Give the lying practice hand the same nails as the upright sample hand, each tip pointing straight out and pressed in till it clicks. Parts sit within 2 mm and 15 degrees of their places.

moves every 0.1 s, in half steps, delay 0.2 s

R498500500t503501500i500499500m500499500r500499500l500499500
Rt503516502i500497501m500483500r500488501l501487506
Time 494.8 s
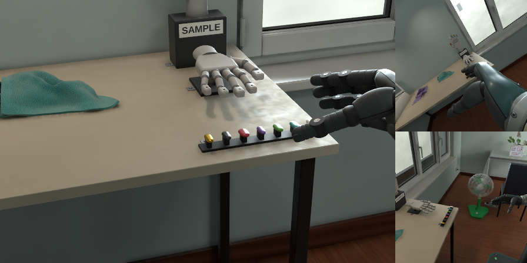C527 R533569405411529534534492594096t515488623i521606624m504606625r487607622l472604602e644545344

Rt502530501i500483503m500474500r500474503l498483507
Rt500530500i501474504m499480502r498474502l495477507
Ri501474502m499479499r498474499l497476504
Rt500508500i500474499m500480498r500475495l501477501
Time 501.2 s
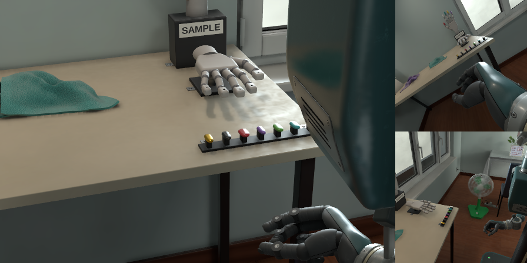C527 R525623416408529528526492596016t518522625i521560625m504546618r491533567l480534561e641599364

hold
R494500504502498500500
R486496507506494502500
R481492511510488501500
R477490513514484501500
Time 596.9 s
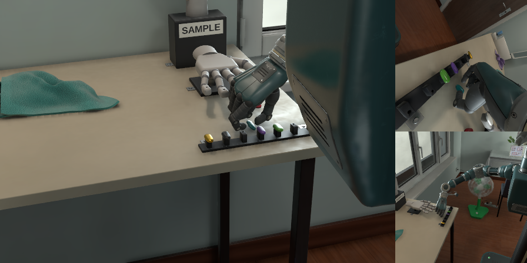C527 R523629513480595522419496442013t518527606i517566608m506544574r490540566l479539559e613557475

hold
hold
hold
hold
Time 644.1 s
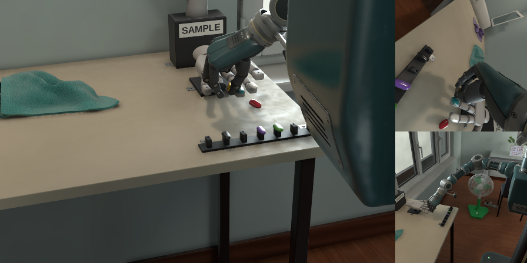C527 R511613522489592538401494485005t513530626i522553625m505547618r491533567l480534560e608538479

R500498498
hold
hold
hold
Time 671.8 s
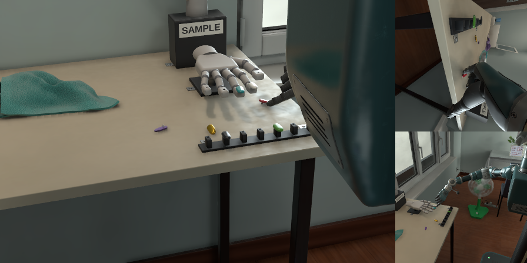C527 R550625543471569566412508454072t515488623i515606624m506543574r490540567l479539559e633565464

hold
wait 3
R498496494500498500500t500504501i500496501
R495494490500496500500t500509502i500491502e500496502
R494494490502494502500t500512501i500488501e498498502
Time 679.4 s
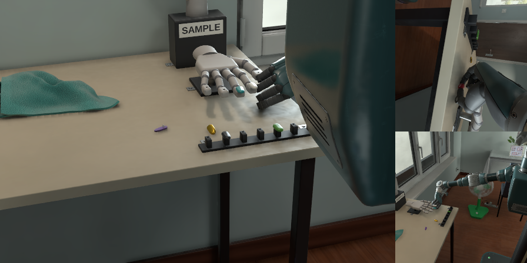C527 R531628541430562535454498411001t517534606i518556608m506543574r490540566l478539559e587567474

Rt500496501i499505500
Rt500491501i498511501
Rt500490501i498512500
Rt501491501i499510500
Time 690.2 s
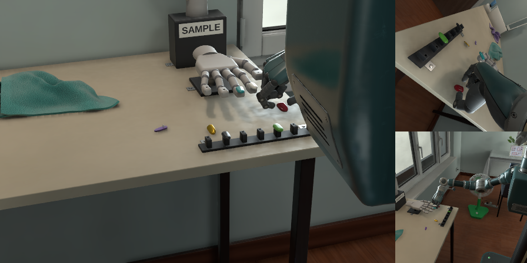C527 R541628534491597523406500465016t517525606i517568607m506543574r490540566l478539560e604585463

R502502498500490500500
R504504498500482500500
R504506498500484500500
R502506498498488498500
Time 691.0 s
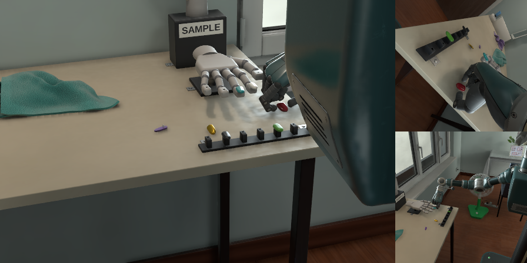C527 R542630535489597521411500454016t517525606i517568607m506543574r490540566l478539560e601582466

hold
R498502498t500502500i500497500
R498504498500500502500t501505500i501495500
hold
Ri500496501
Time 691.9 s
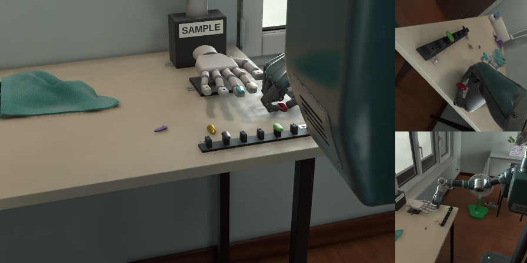C527 R542630535488597521411499455007t518531606i518562607m506543574r490540566l478539560e601582466

Rt500501499i500499499m500500499r500500499l500500499
Rt500502498i500497498m500500497r500500497l501500497
hold
Rt500503499i500496499m500500497r500500497l501500497
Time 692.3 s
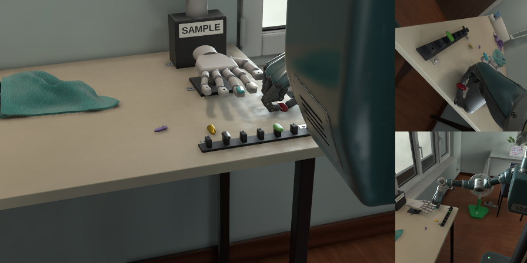C527 R542630535488597521411499455006t518531606i518561607m506543574r490540566l478539560e601582466

R502500496m500500497r500500497l500500498
R500496496m500500497r500500497l500500498
R500494496m500500497r500500497l500500498
R500490494t500501500m500500497l500501498
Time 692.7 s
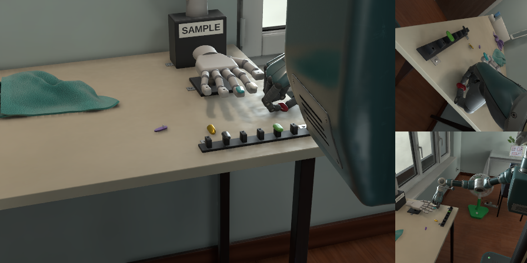C527 R542630535488597521411499455005t518532606i518560607m507544570r490540562l479539556e601582466

R501486488i500498499r500501499
R503486482r500502500
R505488478t500500499m500500501l500500501
R505490478
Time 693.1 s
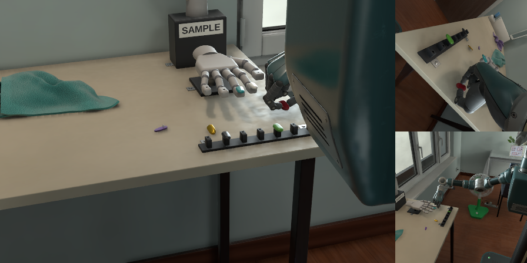C527 R542628533489597521411499455005t518532606i518560607m507544566r490540559l478540554e602583465

R505492480
R501494486
hold
hold
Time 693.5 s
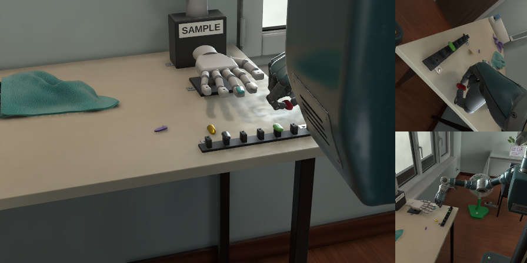C527 R544626529489597521411499455005t518532606i518560607m507544567r490542560l478540555e607586463

hold
R502492492494502500500
R507484482488504501500
R512478467482508501500
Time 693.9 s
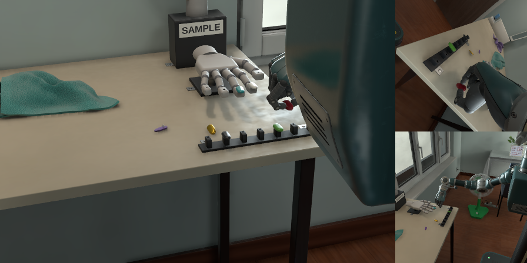C527 R543626529489597520411499455005t518532606i518560607m507544567r490542560l478540555e607586462

R516478451474510503500
R521482439470512506500
R525490433470514506500
R521500437472514507500
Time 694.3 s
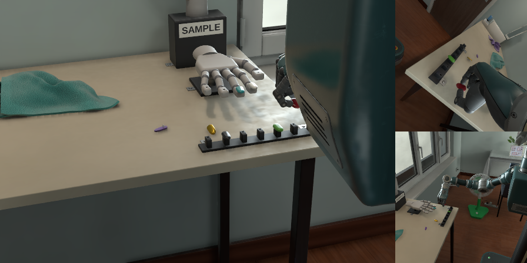C527 R547622520487599505408490461005t518532606i518560607m507544567r490542560l478540555e610587461

R517506449474514507500t500502500i500497499e531518472
R512510465478510505500t500501500
R507510480486506503500
R501506490492504502500
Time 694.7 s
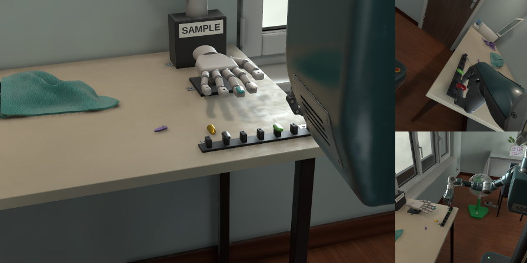C527 R551622508482597487406479474005t518532606i518560608m507544567r490542560l478540555e618592453

hold
R498500498500500500500
R498500498
hold
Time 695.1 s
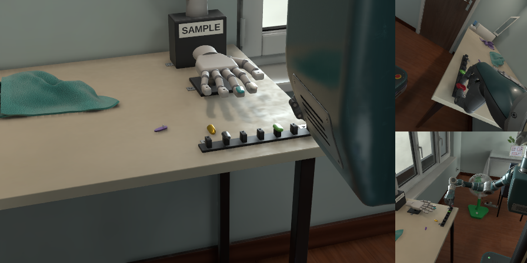C527 R552623506480596483406476477005t518532606i518560608m507544567r490542560l478540555e619594451

hold
R500500498500498498500
R500500500498496496500
R498502500498496496500
R498502498
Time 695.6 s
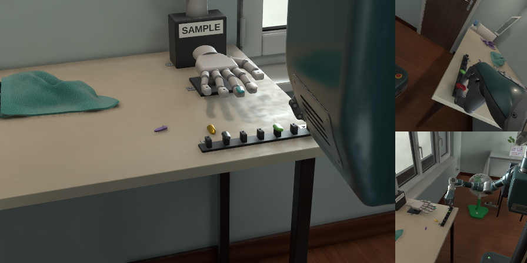C527 R552623506481597482406477476005t518532606i518560608m507544567r490542560l478540555e619593452

hold
R500502498
hold
R498502498
hold
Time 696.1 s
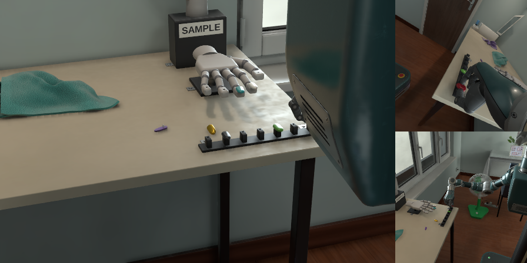C527 R552624506482597481406478475005t518532606i518560608m507544567r490542560l478540555e618593453

hold
hold
hold
R498500498
R498502498
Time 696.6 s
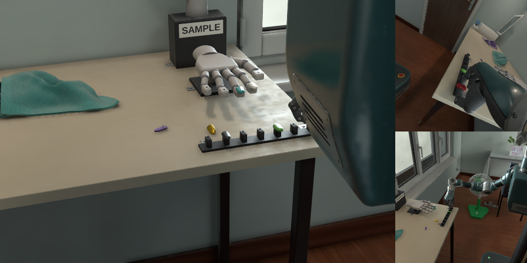C527 R552625506482597481406478475005t518532606i518560608m507544567r490542560l478540555e618593453

hold
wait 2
Ri500498499
Rt500500501i500499500
Rt500499500i500501500
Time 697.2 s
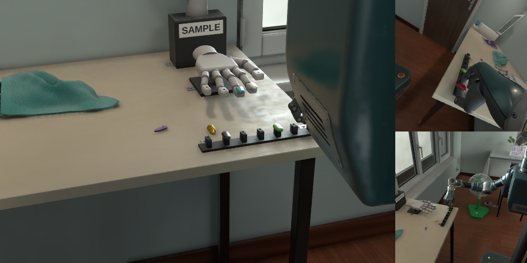C527 R552625506482597481406478475005t518532606i518560608m507544567r490542560l478540555e618593453

Rt500498500i500502500
Rt500497500i500503500
Rt500497500i500504500
Rt499497500i499505500m500500503r500500502l500500502
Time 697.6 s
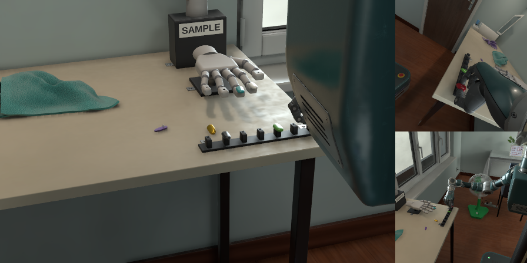C527 R552625506482597481406478475006t518531607i518561608m507544567r490542560l478540555e618593453

Rm500500505l501499503
Rt500499500m500500505
Rr500500502l501499503
Rm500500502l500500502
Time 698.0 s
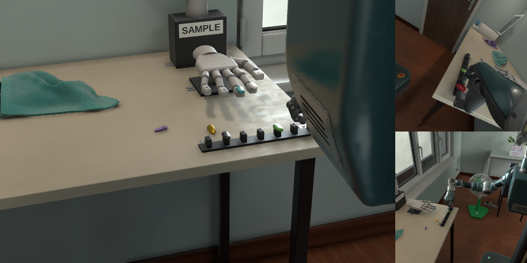C527 R552625506482597481406478475013t517527607i517566608m507543570r490542561l478540556e618593453

Rr500500502
Rr500500502l500500501
hold
Rr500499501
R500494498
R500486498502500500500r500499501
R494478498504500498500
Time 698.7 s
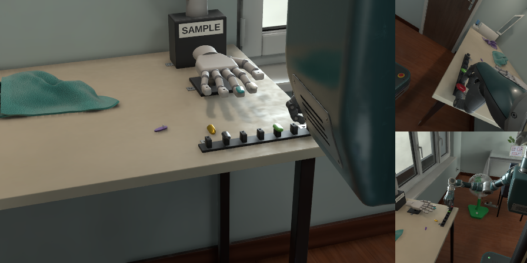C527 R552625506482597481406478475013t517527607i517567608m507543574r490541565l479539560e618593453

R484472497508498496500
R462474496512496495500
R436478493516496495500
R413486490518496493500
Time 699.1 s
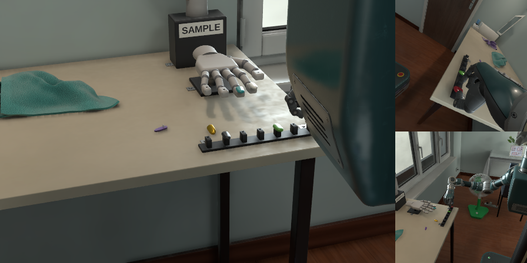C527 R550621506484597484406480474013t517527607i517567608m507543574r490540566l479539560e618592453

R401492491520496491500
R393500491522496493500
R394504493522496493500
R400510499520498493500
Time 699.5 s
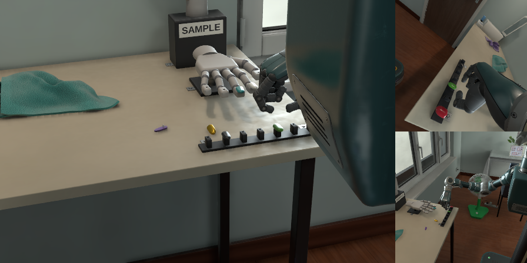C527 R534618505489599496406489469013t517527607i517567608m507543574r490540566l479539560e609592457

R406520509520498493500
R423526516518496493500
R441528519514496495500
R461524514510498497500
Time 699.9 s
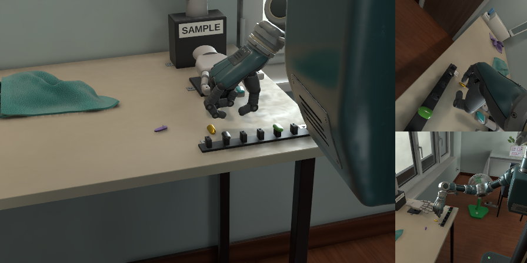C527 R512621506495599510406499466013t517527607i517567608m507543574r490540566l479539560e594591460

R478518509
R490512505504500500500
hold
hold
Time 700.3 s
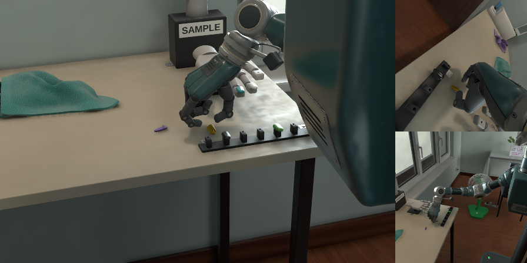C527 R503626510498598517407504464013t517527607i517567608m507543574r490540566l479539560e586589461

hold
R500504496500502500500
R500508492
R500510492500502500500
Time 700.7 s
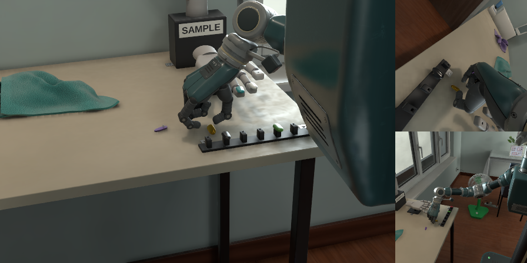C527 R502627511498598518407504464013t517527607i517567608m507543574r490540566l479539560e585589461

R498508494
R498504496
R500504496
R502502498500500502500
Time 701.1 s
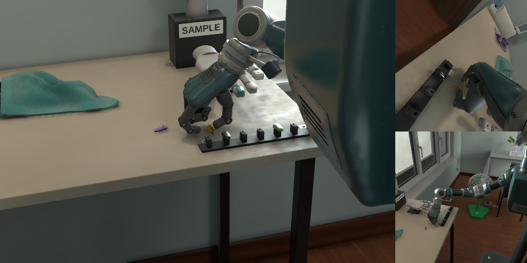C527 R502629510498598518406504465013t517527607i517567608m507543574r490540566l479539560e586590460

R504502500
hold
hold
hold
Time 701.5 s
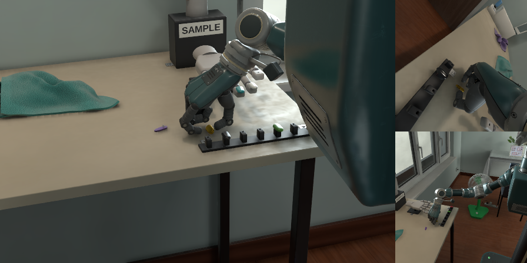C527 R503630510497598518406503465013t517527607i517567608m507543574r490540566l479539560e587590459

hold
hold
hold
hold
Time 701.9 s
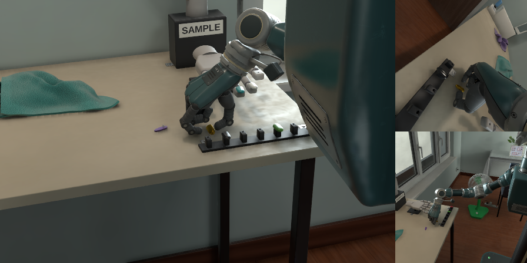C527 R503630510497598518406503465013t517527607i517567608m507543574r490540566l479539560e587591459

hold
hold
hold
hold
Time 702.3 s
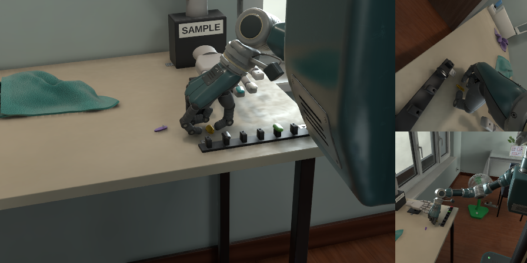C527 R503630510497598518406503465013t517527607i517567608m507543574r490540566l479539560e587590459

hold
hold
hold
hold
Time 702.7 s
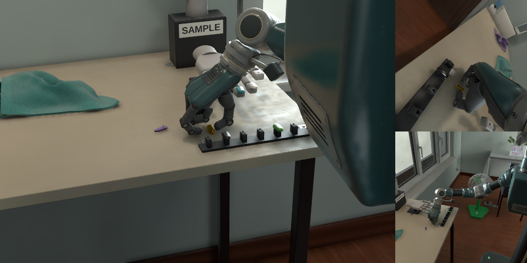C527 R503630510497598518406503465013t517527607i517567608m507543574r490540566l479539560e587590459

hold
hold
hold
hold
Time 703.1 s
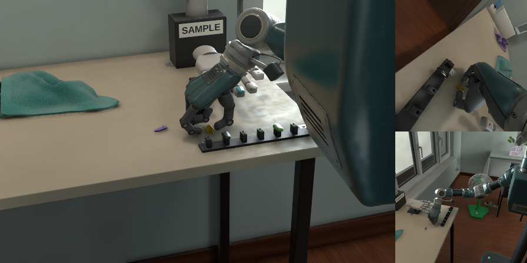C527 R503630510497598518406503465013t517527607i517567608m507543574r490540566l479539560e587590459

hold
hold
hold
hold
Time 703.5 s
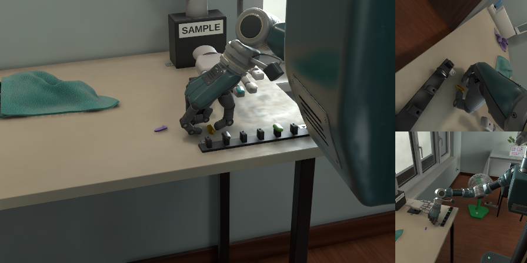C527 R503630510497598518406503465013t517527607i517567608m507543574r490540566l479539560e587590459

hold
hold
hold
hold
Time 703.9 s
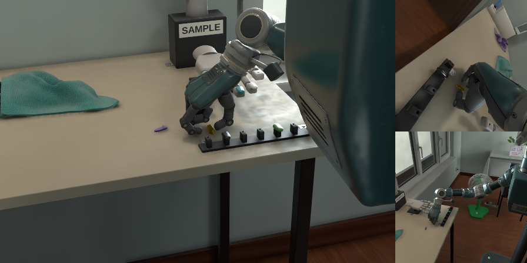C527 R503630510497598518406503465013t517527607i517567608m507543574r490540566l479539560e587590459

hold
hold
hold
hold
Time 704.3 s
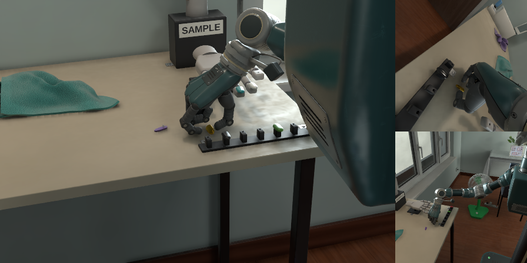C527 R503630510497598518406503465013t517527607i517567608m507543574r490540566l479539560e587590459

hold
hold
hold
hold
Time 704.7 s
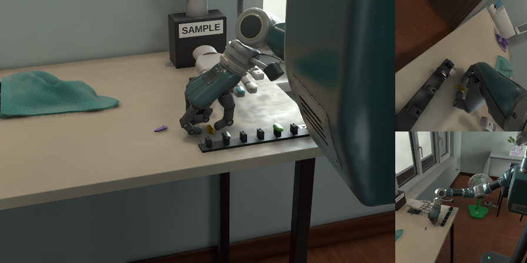C527 R503630510497598518406503465013t517527607i517567608m507543574r490540566l479539560e587590459

hold
hold
hold
hold
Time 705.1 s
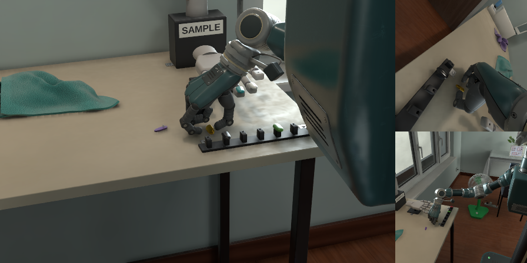C527 R503630510497598518406503465013t517527607i517567608m507543574r490540566l479539560e587590459

hold
hold
hold
hold
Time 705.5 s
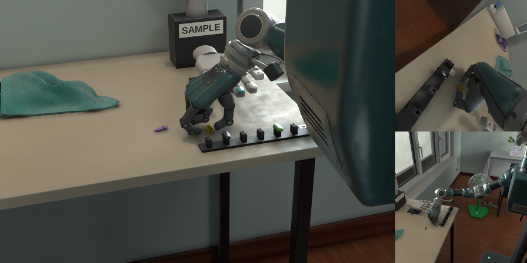C527 R503630510497598518406503465013t517527607i517567608m507543574r490540566l479539560e587590459

hold
hold
R498492494
R495488490
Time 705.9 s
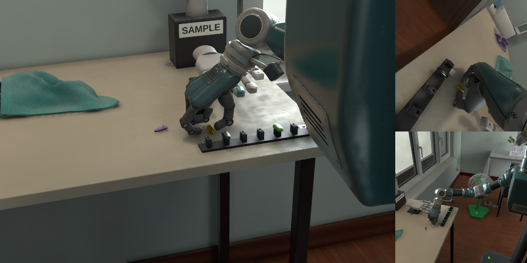C527 R503630510497598518406503465013t517527607i517567608m507543574r490540566l479539560e587590459

R491490488
R489494487
R489500489498500500500
R492504492
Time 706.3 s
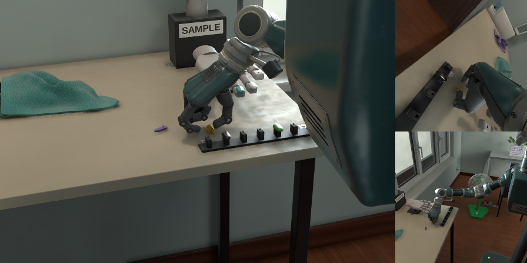C527 R502628508497598518406503465013t517527607i517567608m507543574r490540566l479539560e587591459

R496506496
R500504498
R502504498
R500504498
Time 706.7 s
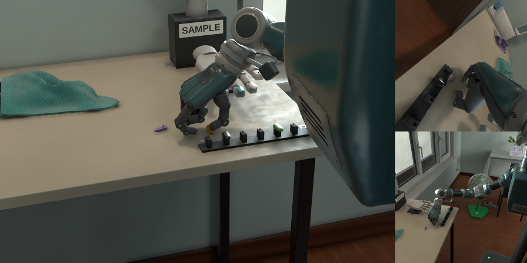C527 R501628507497598517406503465013t517527606i517567608m507543574r490540566l479539560e586591459

hold
R500502498
R500500498
R500498500t500499500
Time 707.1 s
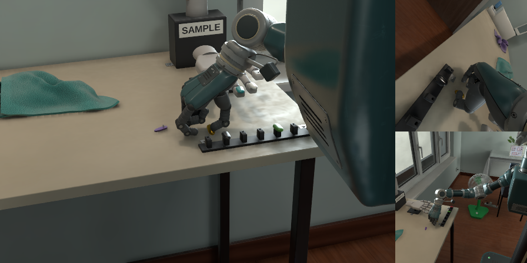C527 R501629507497598517406503465013t517527606i517567608m507543574r490540566l479539560e586591459

R502494502
R504492504
R510494507
R515500511
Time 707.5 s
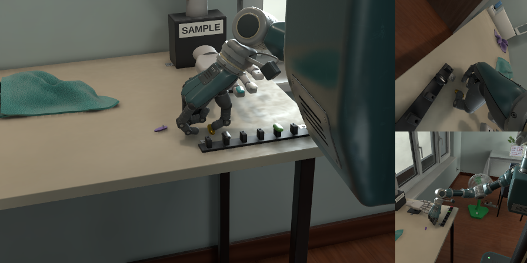C527 R502628508497598517406503465014t517526606i517567608m507543574r490540566l479539560e586591459

R512506509500502502500
R508508506
R504506502500500502500
hold
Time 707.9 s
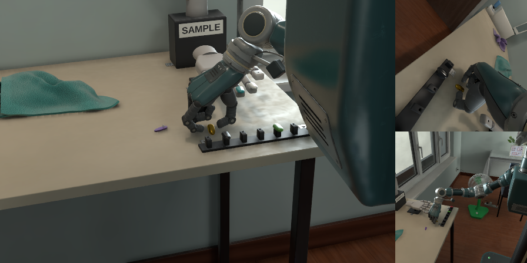C527 R504628510496598517406502466014t517526606i517567608m507543574r490540566l479539560e588591459

hold
hold
R498498496502510500500
R498498494504520502500
R498500494506520502500
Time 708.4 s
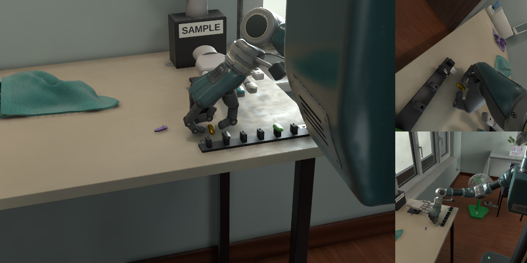C527 R505629510495598517406501466014t517526606i517567608m507543574r490540566l479539560e588591459

R498502496504516502500
hold
hold
hold
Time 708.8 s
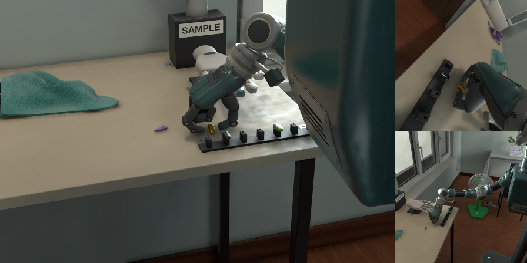C527 R504629510496598520402501479014t517526606i517567608m507543574r490540566l479539560e591594457

R500502498t500505500i501495500
R502504500
R502502500500502502500i501495500
R500500498t500502500i500495500
R498500498500500500500i500495500
